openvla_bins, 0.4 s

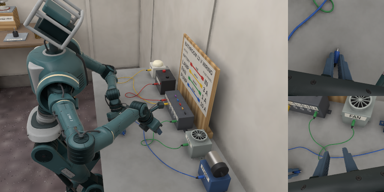R 58 157 1212, 38 50 78, 67 43 -61, 32. L -116 190 1405, 22 95 20, -79 30 -54, 11. Base. Camera 957, 3 -83 -56

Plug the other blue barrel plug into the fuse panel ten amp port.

128 128 128 128 128 128 75 141 100 120 129 107 114 0 128 128 128
